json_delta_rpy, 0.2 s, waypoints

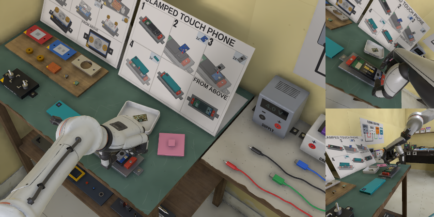R 489 266 38, 0 -1 -100, 98 19 0, 26, tips 24 33 155, 24 100 157, 9 62 104, -14 58 89, -30 56 83. Camera 179 -301 1050, 39 48 -78, 78 -63 0

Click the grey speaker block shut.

{"arm": {"position": {"x": 0.0, "y": 0.0, "z": -0.2}, "grip": 0.18, "thumb": {"thumb_x": 0.0, "thumb_y": 2.1, "thumb_z": 0.0}, "index": {"index_x": 0.0, "index_y": -1.6, "index_z": 0.0}, "middle": {"middle_x": 0.0, "middle_y": 0.0, "middle_z": 0.5}, "ring": {"ring_x": 0.0, "ring_y": -0.5, "ring_z": 3.5}, "little": {"little_x": 0.3, "little_y": 0.0, "little_z": 1.1}}}
